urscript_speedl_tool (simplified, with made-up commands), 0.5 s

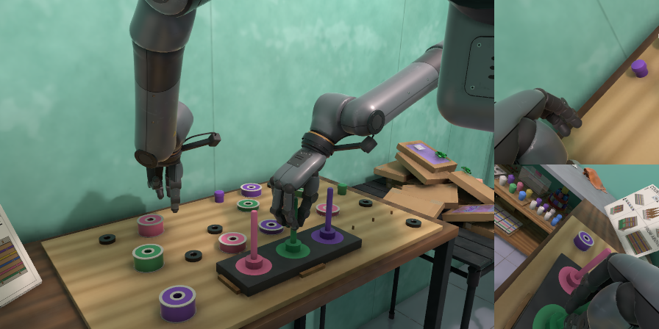R 92 351 744, 0 100 1, -83 0 -56, 0, tips 17 39 123, 24 55 123, 6 56 124, -13 41 58. L -171 365 889, -1 100 0, 41 1 -91, 67, tips 17 -5 124, 27 -88 125, 6 -88 125, -13 -40 66. Camera 447, 0 31 95, 100 0 0

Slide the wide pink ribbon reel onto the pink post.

right: speedl(in_tool([-0.004, 0.006, 0.000, 0.02, 0.00, 1.90]), a=5)
right: rq_move(255)
right: set_thumb([0.000, 0.000, 0.000])
right: set_index([0.000, 0.000, 0.000])
right: set_middle([0.000, 0.000, 0.000])
right: set_ring([0.000, 0.001, -0.002])
left: speedl(in_tool([0.000, 0.000, 0.000, 0.00, 0.00, 0.00]), a=5)
left: rq_move(77)
left: set_thumb([0.000, 0.000, 0.000])
left: set_index([0.000, 0.000, 0.000])
left: set_middle([0.000, 0.000, 0.000])
left: set_ring([0.000, 0.000, 0.000])
